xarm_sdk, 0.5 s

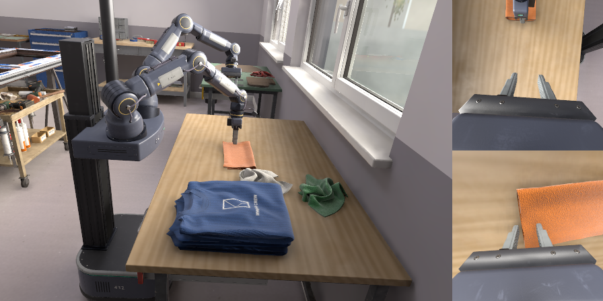R 525 102 824, 0 -16 -99, 2 -99 16, 36. L 494 377 1016, -1 -42 -91, -100 2 0, 44. Base. Camera 425 -1348 1421, 4 91 -41, 100 -1 7
right.set_servo_cartesian([525.0, 102.0, 823.7, 170.7, 0.4, 1.3])
right.set_gripper_position(280)
left.set_servo_cartesian([493.9, 377.2, 1015.7, -179.9, -25.0, -91.4])
left.set_gripper_position(338)
base.move(0.0, 0.0, 0.0)

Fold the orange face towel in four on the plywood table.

right.set_servo_cartesian([525.1, 100.0, 818.0, 170.8, 0.4, 1.3])
right.set_gripper_position(226)
base.move(0.0, 0.1, 0.0)
